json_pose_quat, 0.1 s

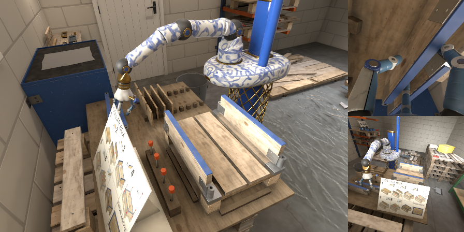R 745 83 223, 20 1 -98, 98 -2 20, 83, tips 0 -17 147, 57 33 147, -57 33 147. Base. Camera 795 959 823, -28 -75 -60, -92 38 -4
{"arm": {"position": [0.745, 0.083, 0.223], "rotation": [0.070, 0.712, 0.695, 0.076], "gripper": 0.083, "thumb": [0.000, -0.017, 0.147], "index": [0.057, 0.033, 0.147], "middle": [-0.057, 0.033, 0.147]}, "base": [0.000, 0.000, 0.000]}

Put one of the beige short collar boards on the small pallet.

{"arm": {"gripper": 0.067, "thumb": [0.000, -0.006, 0.145], "index": [0.045, 0.026, 0.148], "middle": [-0.045, 0.026, 0.148]}}
